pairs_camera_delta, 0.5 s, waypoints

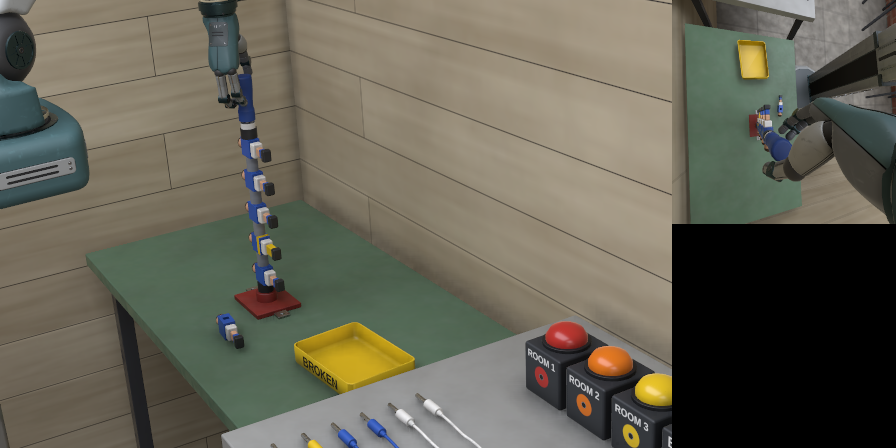R -162 -242 1949, 23 51 83, -18 86 -48, 50, tips 15 14 124, 22 79 125, 4 79 125. Base. Camera 1600, -8 -93 -37

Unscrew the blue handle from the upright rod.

position x=+0 y=+0 z=+0 rotation rx=-0.2 ry=-2.0 rz=-0.8 grip=-24 thumb thumb_x=+0 thumb_y=+13 thumb_z=+0 index index_x=-1 index_y=-13 index_z=+0 middle middle_x=+0 middle_y=-13 middle_z=+0 | base forward=+0 left=+0 turn_left=+0.0
